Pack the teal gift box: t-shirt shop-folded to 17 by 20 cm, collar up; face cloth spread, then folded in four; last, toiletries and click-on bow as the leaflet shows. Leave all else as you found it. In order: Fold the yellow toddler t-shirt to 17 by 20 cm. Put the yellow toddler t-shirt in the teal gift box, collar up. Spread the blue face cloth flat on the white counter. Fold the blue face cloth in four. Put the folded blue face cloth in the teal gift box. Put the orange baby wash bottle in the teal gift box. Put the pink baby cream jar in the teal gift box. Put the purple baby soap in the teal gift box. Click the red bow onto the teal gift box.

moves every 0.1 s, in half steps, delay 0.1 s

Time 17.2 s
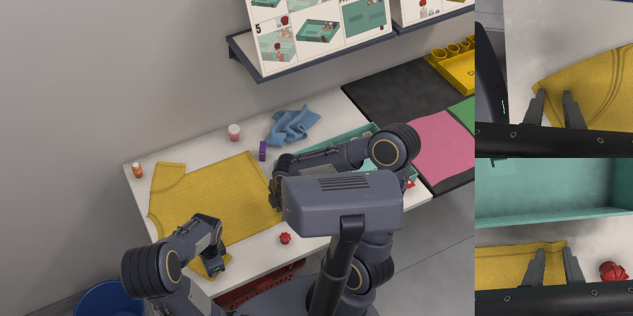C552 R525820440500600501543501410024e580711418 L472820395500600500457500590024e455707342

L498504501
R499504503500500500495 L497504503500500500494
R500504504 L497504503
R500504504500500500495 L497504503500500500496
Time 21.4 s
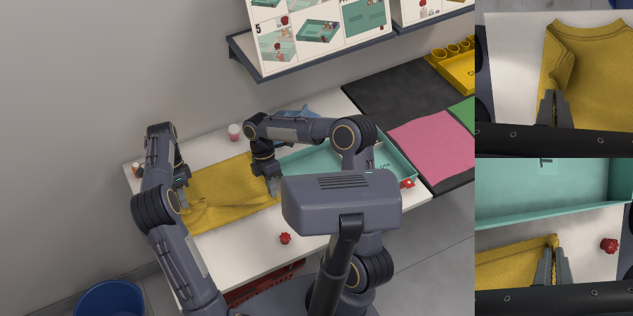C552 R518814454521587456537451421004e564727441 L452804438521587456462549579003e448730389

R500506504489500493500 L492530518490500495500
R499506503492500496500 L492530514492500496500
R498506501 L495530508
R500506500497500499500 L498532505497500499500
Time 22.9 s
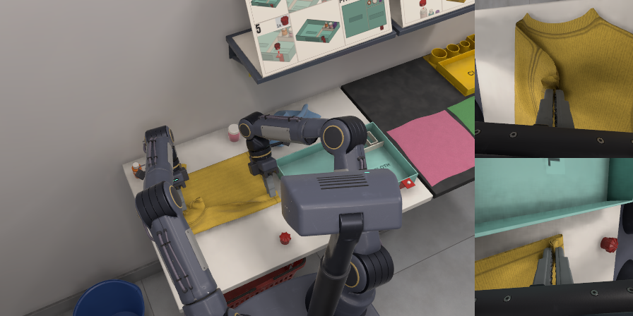C552 R518817456525582448535443426004e560733445 L449817443525582448465557574003e447743400

hold
R501498497500500500504 L501498497500500500510
R501498497505500502500 L501498497505500502506
R501500497508500505511 L501498497508500504512
R501500497510500505500 L501498497510500505500
R500500500510500505500 L500500500511500507503
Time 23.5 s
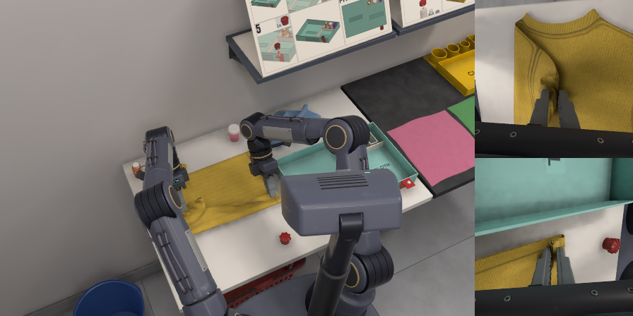C552 R518817456523585452536447424014e561731444 L449817443523584452464554576008e447741399

R498500501516500509500 L499500503516500509500e508472482
R499500503523500511500 L499502503523502511500
R499500503526500512500 L497502503526502512500
R497502503526500512503 L498502505526500512500
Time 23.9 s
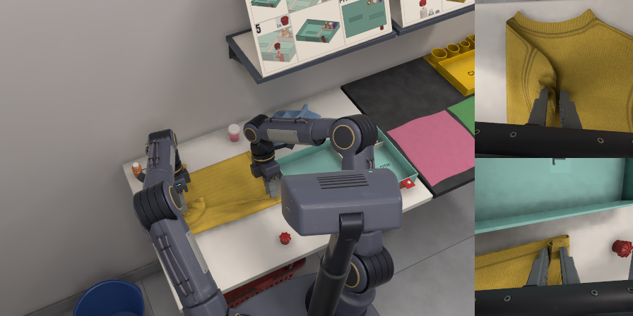C552 R517817457517592464539460417015e564727440 L449817444517592464461540583016e448734394

R498502505526500512500 L498502507526500512500
R498500505526500512500 L496500508526500512503
R496500508526500512500 L495502510526500512500
R493502511524500512500 L494502513525500510500
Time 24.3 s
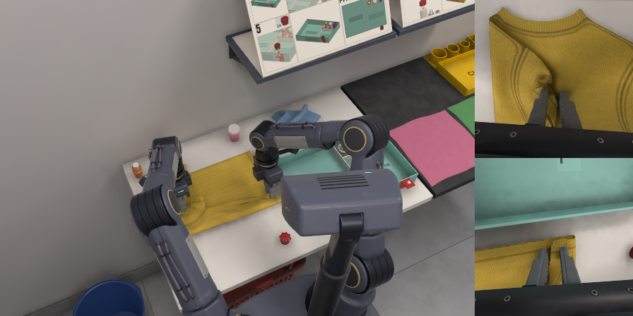C552 R517818458509598482542480411018e569721434 L448818446508598482458520589016e449727387

R493502515524500512500 L490500519523500511500
R492500520523500511500 L489500521523500511500
R490500519515500505500 L491500521515500507500
R492500518505500502500 L490500519
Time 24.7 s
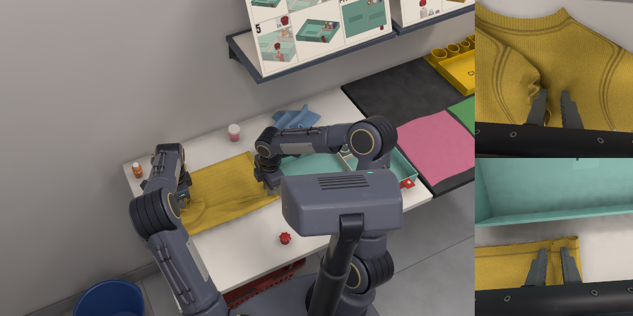C552 R515818462501600499543499410018e572717429 L446819450501600499458501591019e450723382

R492500520 L489500521
R491498522 L488498524
R489498523 L488498524
R488496524500500500503 L488496526500500500503
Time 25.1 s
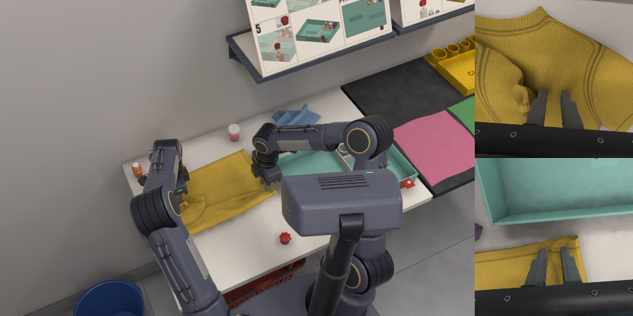C552 R513819467500600500543500410018e570719431 L443818456500600500457500590019e449725385

R486490526 L487490528
R483482530500500500504 L486480531501500502505
R481470535 L486470531
R478464538 L485464533500500500506
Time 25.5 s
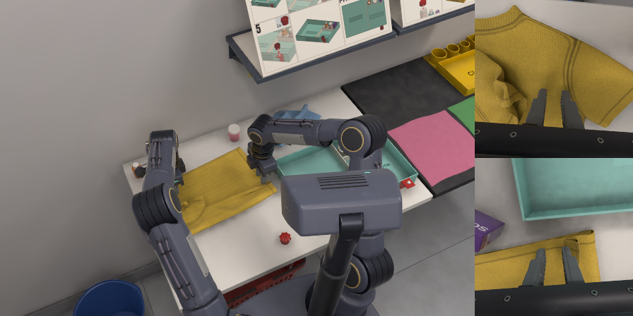C552 R509816473500600500543499410022e567721434 L440816462500600500457500590024e449728389

R478468538 L484468536
R478474538 L484474536
R480484537 L483484534
R482492539 L483492534
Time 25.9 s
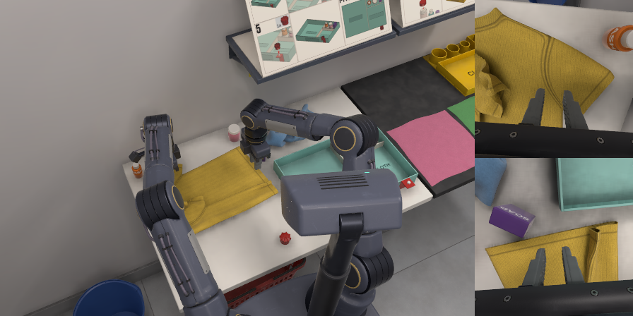C552 R504809482500600499543499410022e564724437 L436809470500600500457500590026e449733394

R482496539 L484496536
R480496539 L484498536
R480496539 L482498537
R482498537 L482498532
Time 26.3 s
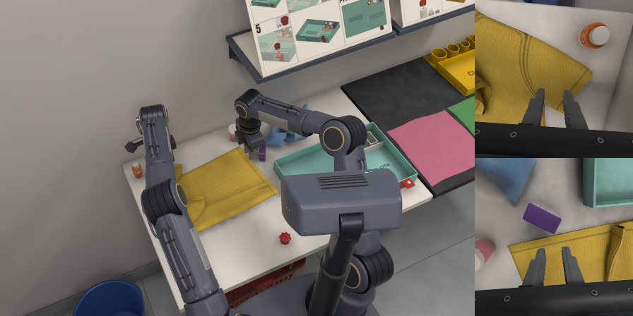C552 R500809491500600499543499410022e558729441 L432809479500600499457501590026e450742401

R489500521 L490498519
R498498505
hold
L501498497
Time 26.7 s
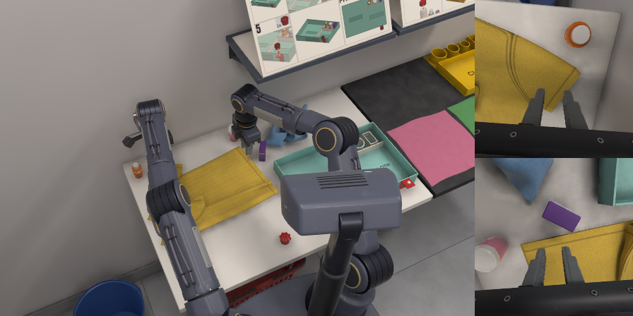C552 R498809495500600499543499410022e555733444 L430809482500600499457501590026e451750407

R498502501 L499502498
R481510507502496499500 L494510500500496500500
R463518514502490499500 L485520501500492500497
R457522516500488500500 L484524502500492500500
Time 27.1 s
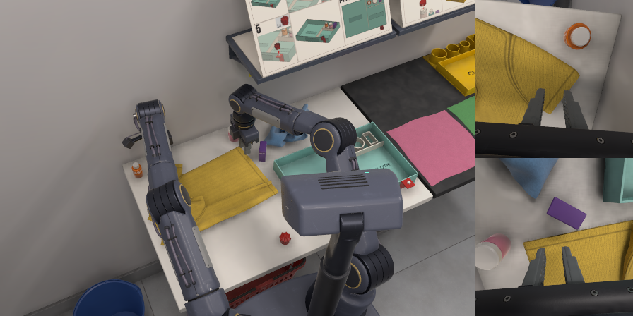C552 R495810497500600500545500411022e553734444 L429810483500600500456500590026e451751407

R465520515500488500500 L488522502502492499500
R474518510501488502500 L492520501502492499500
R482516504501488502500 L493518498500494500500
R491516503 L497516499
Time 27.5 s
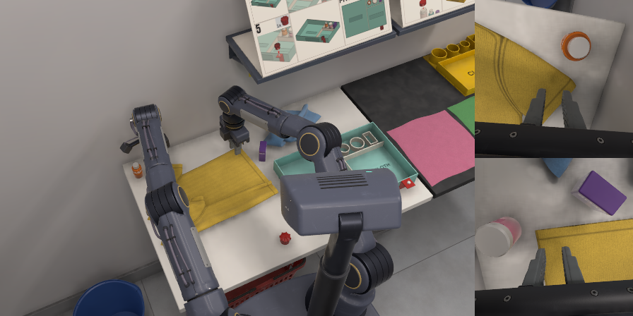C552 R488815500500600500553500415022e546742447 L427815484501600500450500587023e449755408

R496516501 L499514498501498502500
R500516500 L501514497
R502514499 L501512497500500500500
R502512499 L502510499
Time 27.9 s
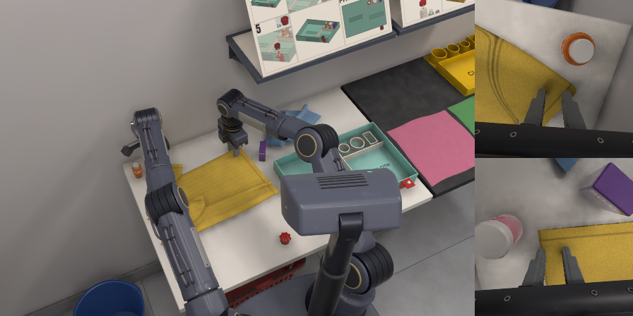C552 R487819500500600500555500416022e544744448 L426819484500600500449500586023e449756408

R502510499 L501508497
R501506497 L501506497500500500497
hold
hold
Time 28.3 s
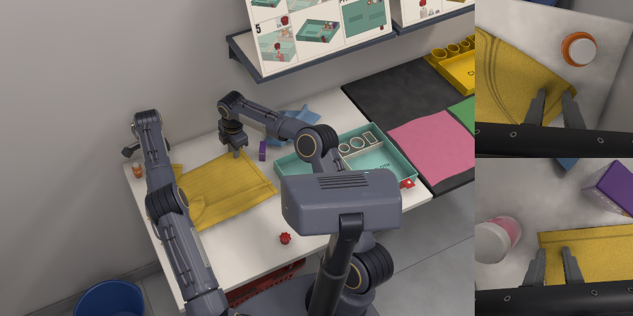C552 R487820500500600500555500416022e544745449 L426820484500600500449500586023e449757409

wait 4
L501502497500500500503
L502502495
R502502495
R504502494500500500493 L504502492500500500495
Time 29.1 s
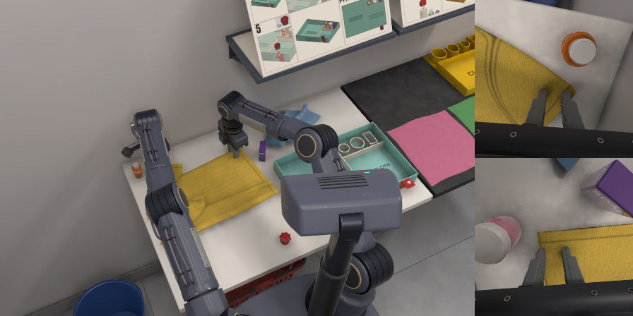C552 R487820501500600500555500416022e544745449 L426820484500600500449500586020e449756409

R504502494 L504502492
R504502494500500500490 L504502492500500500490
R505502492 L505502492498500501490
R505502492500500500491 L506502493498500501494
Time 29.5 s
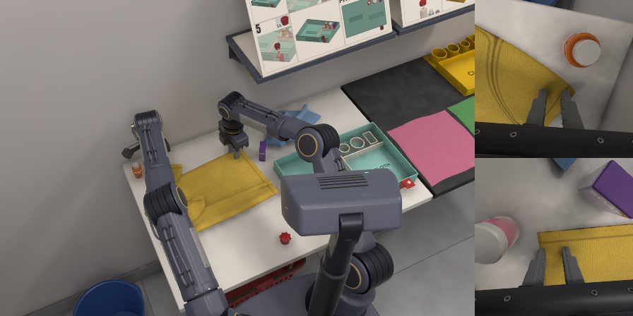C552 R487820500500600500555500416018e545744448 L426820483500600501449499586013e448754407

R504502494500500500495 L504502494
L502502495500500500504
R503502497
hold
